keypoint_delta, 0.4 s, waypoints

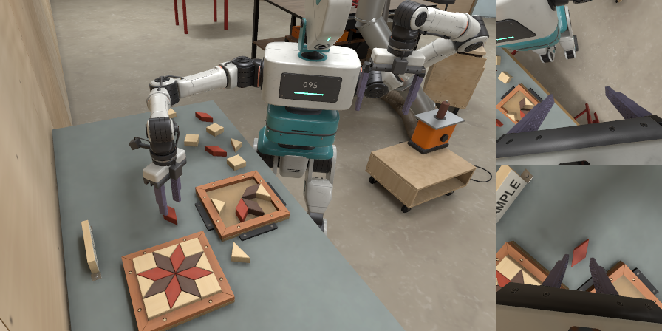R -198 738 743, 0 100 0, 45 0 89, 52. L 415 485 916, 0 100 0, 100 0 -9, 128. Base. Camera 1657, 3 62 79, 100 -4 0

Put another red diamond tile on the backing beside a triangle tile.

R501529500500499500500500500 L500500500 B500500500
